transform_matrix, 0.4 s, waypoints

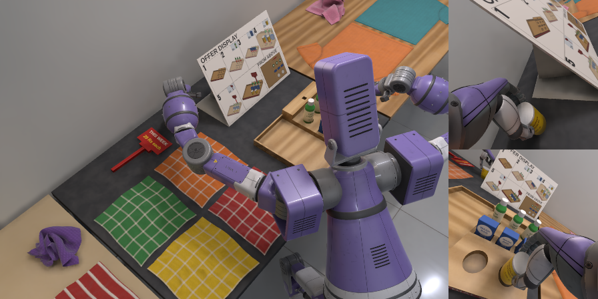R 448 -268 105, 0 0 -100, 92 39 0, 43, tips 16 15 125, 24 73 126, 7 73 125, -10 42 56. L 712 352 69, 0 0 -100, -94 33 0, 43, tips 15 -15 125, 25 -74 126, 7 -74 125, -10 -43 56. Base. Camera -501 544 1256, 62 -17 -77, -31 -95 -3
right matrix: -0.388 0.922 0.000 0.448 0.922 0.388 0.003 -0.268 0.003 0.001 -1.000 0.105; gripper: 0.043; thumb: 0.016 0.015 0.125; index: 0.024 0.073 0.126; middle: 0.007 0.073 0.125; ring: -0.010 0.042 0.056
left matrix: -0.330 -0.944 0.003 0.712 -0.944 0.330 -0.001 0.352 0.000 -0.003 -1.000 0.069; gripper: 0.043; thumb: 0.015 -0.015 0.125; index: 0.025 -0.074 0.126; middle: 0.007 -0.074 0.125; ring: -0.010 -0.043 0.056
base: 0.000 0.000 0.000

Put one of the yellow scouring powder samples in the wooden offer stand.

right matrix: -0.388 0.922 0.000 0.448 0.922 0.388 0.003 -0.268 0.003 0.001 -1.000 0.093; gripper: 0.028; thumb: 0.016 0.029 0.123; index: 0.023 0.067 0.124; middle: 0.006 0.065 0.123
left matrix: -0.330 -0.944 0.003 0.712 -0.944 0.330 0.000 0.352 -0.001 -0.003 -1.000 0.068; gripper: 0.028; thumb: 0.016 -0.030 0.123; index: 0.024 -0.067 0.125; middle: 0.006 -0.066 0.123
